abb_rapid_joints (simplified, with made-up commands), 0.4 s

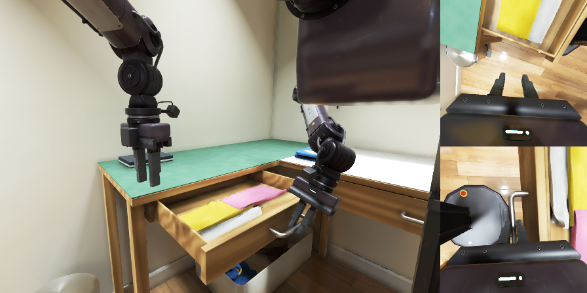R joints 68 21 -144 126 -1 -61 54, 173 -14 731, 24 34 -91, 97 1 26, 12. L joints 103 75 -116 126 -77 -5 64, 353 304 887, 0 -1 -100, -97 -26 0, 36. Torso joints 724. Base. Camera -73 452 1031, 76 -63 -17, -64 -77 0
T_ROB_R: MoveAbsJ [67.6,21.0,-144.4,126.4,-0.6,-60.6,54.3], v10, fine, tool0;
T_ROB_R: g_MoveTo 12.0;
T_ROB_L: MoveAbsJ [102.5,75.2,-115.8,126.1,-76.7,-5.4,64.5], v10, fine, tool0;
T_ROB_L: g_MoveTo 36.0;
Set_torso [724.5];
Set_base [0.0,0.0,0.0];

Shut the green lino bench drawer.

T_ROB_R: MoveAbsJ [65.7,26.6,-139.4,125.4,-3.6,-57.7,50.4], v60, fine, tool0;
T_ROB_R: g_MoveTo 9.2;
T_ROB_L: MoveAbsJ [102.4,75.0,-115.9,125.8,-76.5,-5.4,64.4], v10, fine, tool0;
Set_torso [725.6];
